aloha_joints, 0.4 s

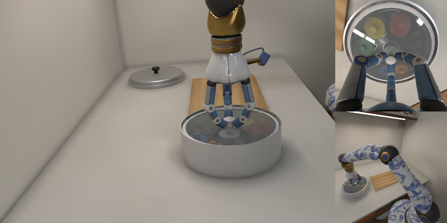R joints -24 43 20 72 -15 67 -46, 519 321 80, 1 -1 -100, -1 100 -1, 20, tips 0 -19 146, 15 9 146, -15 9 146. Torso joints 459. Base. Camera 547 1025 388, 13 -92 -37, -99 -10 -10
[-0.414, 0.743, 0.341, 1.263, -0.258, 1.177, -0.808, 0.14, 0.000, -0.019, 0.146, 0.015, 0.009, 0.146, -0.015, 0.009, 0.146, 0.459, 0.000, 0.000, 0.000]

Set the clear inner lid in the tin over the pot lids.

[-0.412, 0.735, 0.343, 1.256, -0.256, 1.192, -0.811, 0.34, 0.000, -0.032, 0.146, 0.027, 0.016, 0.146, -0.027, 0.015, 0.146, 0.459, 0.000, 0.000, 0.000]
